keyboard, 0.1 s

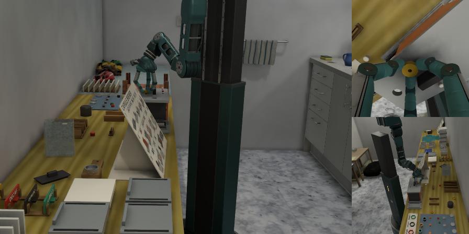R -126 440 2008, 0 100 0, 93 0 37, 22, tips 0 -20 152, 16 9 152, -16 10 152. Base. Camera 620, 1 27 96, 100 -3 0

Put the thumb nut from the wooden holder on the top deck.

> e7 x15
